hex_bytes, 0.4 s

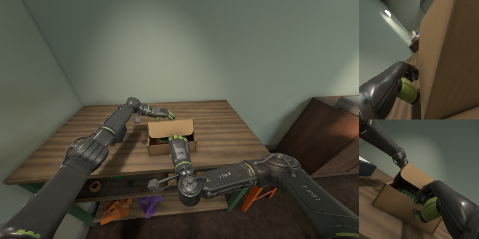R -32 427 355, -19 70 69, -9 -72 69, 31, tips 15 24 124, 21 70 126, 4 69 125, -13 71 122, -27 72 110. L -68 452 537, 35 93 9, -92 36 -15, 42, tips 15 -18 125, 21 -75 126, 4 -75 125, -12 -76 121, -27 -78 110. Base. Head 0 37. Camera 512, 0 61 79, 100 0 0

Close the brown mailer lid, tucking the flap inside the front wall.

800800800800800800ABD80080080080080080080E80280A8008008008008008007FF7E17B47C57EA7C68F88008008007F87FC7F3800800800800800800800800800800800800800800
